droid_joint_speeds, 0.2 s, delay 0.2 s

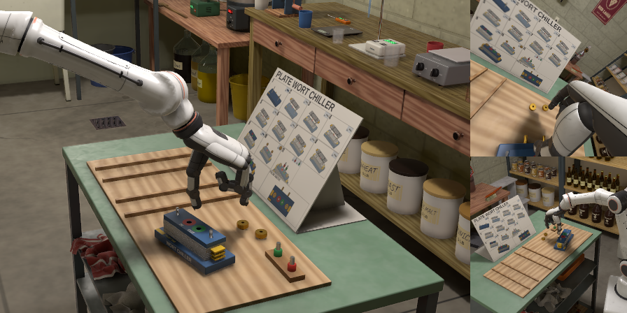R joints 37 17 99 -1 34 -20, 600 -365 113, -2 2 -100, 85 -52 -2, 55, tips 21 15 177, 21 122 178, 9 62 106, -14 57 94, -31 55 85. Torso joints 459. Base. Camera -363 -1322 806, 66 63 -40, 70 -72 3

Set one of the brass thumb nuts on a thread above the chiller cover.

[-0.28, 0.36, -0.37, -1.15, 0.29, 1.62, 0.75, 0.000, 0.024, 0.000, 0.000, -0.038, 0.000, 0.000, 0.000, 0.000, 0.000, 0.000, 0.000, 0.000, 0.000, 0.000, 0.000, 0.000, 0.000, 0.00]
